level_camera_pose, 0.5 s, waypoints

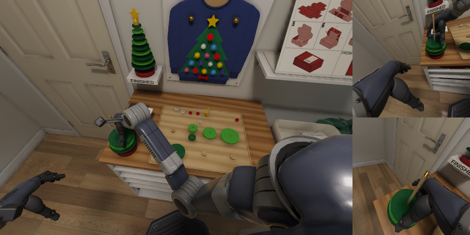R -251 532 358, -31 94 -15, -46 0 89, 82, tips 21 -20 120, 22 109 122, 6 45 63, -11 43 56, -22 41 51. L -363 489 100, 24 97 9, 37 0 -93, 96, tips 15 12 123, 21 -106 124, 4 -106 125, -13 -107 122, -28 -104 102. Base. Head -22 50. Camera 656, 0 77 64, 100 0 0
R437633339469594485454500589082t500500500i500500500m500500500r500500500l500500500 L409622275524597509537500407096t500500500i500500500m500500500r500500500l500500500 B500500500 E500500

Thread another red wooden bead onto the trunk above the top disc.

R439632340470594485454500589062t494515504i493481503m500498512r501497510l501498509
